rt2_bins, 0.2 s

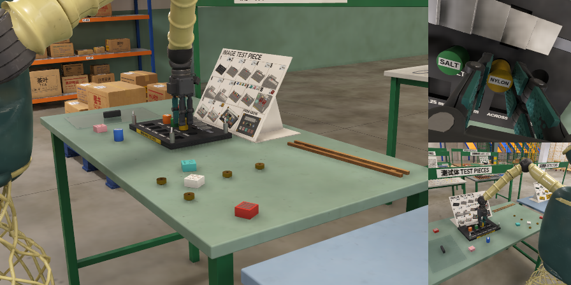R 752 83 59, 0 0 -100, -15 -99 0, 29. Base. Camera -268 -1333 466, 61 75 -27, 77 -64 -3

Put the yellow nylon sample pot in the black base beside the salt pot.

0 128 128 125 128 128 128 255 128 128 128
